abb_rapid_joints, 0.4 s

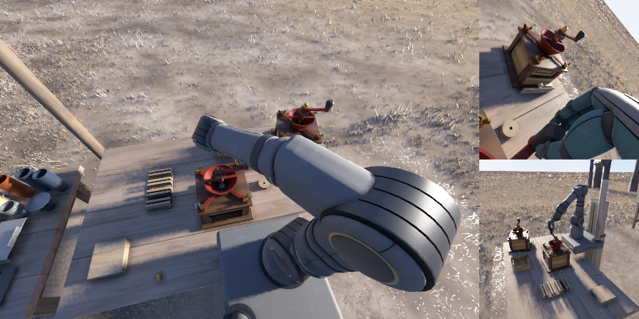R joints -20 -12 12 128 -34 77 115, 332 55 1055, 0 0 -100, 31 -95 0, 22, tips 15 21 106, 18 57 106, 4 55 107. Torso joints 563. Base. Head -11 54. Camera 10 144 1525, 57 -12 -81, -20 -98 0
MoveAbsJ [-20.5,-12.3,11.8,127.7,-34.3,77.1,115.3], vmax, fine, tool0;
g_MoveTo 22.4;
Set_thumb [14.8,21.4,106.3];
Set_index [17.7,57.5,106.3];
Set_middle [3.8,55.4,107.0];
Set_torso [562.5];
Set_base [0.0,0.0,0.0];
Set_head [-11.5,54.3];

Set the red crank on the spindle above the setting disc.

MoveAbsJ [-20.5,-13.8,11.7,125.1,-33.7,80.1,112.2], vmax, fine, tool0;
g_MoveTo 27.2;
Set_thumb [15.4,20.2,106.6];
Set_index [18.0,61.9,106.7];
Set_middle [3.7,58.8,107.2];
Set_base [-0.2,0.0,0.0];
Set_head [-11.5,54.2];
